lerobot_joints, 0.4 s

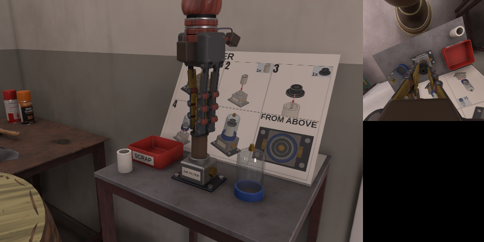R joints -14 4 32 103 0 41 -166, 505 121 134, 0 0 -100, 0 100 0, 24. Torso joints 249. Camera 154 -320 305, 54 79 -29, 82 -57 0
{"j1.pos": -14.1, "j2.pos": 4.2, "j3.pos": 32.2, "j4.pos": 102.7, "j5.pos": 0.1, "j6.pos": 40.5, "j7.pos": -166.1, "grip.pos": 18, "t1.pos": 249.2}

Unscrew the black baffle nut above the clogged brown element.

{"j1.pos": -14.0, "j2.pos": 4.1, "j3.pos": 32.1, "j4.pos": 102.7, "j5.pos": 0.1, "j6.pos": 40.8, "j7.pos": -168.0, "grip.pos": 26, "t1.pos": 249.3}
